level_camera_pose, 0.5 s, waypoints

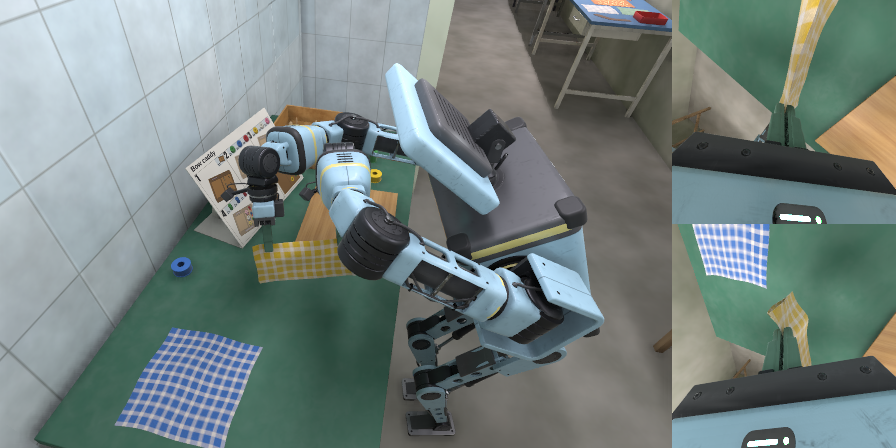R -143 691 654, 7 92 -38, -13 39 91, 2. L 34 692 681, 6 93 -37, -15 38 91, 2. Base. Camera 912, 2 68 73, 100 -3 0
R464673413507592462487539591002 L508673420506593463485538591002 B500500500

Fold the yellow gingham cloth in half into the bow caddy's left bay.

R464673414507592462487539591000 L509673420506593463485538591000 B495415455
